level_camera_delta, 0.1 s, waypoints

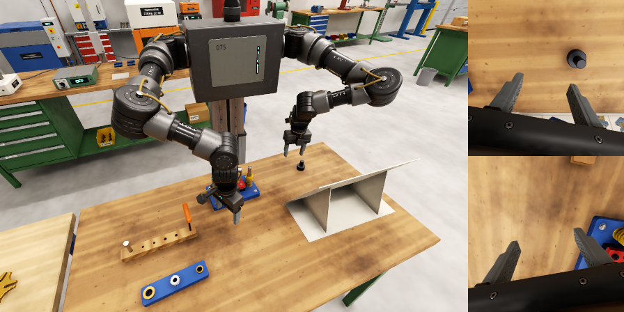R -32 642 451, 0 100 0, -69 0 72, 80. L 271 645 781, 0 100 0, 99 0 11, 65. Base. Camera 1624, -1 64 76, 100 1 0

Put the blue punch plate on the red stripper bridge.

R450522397499518500500 L558527527500419500500 B500500500
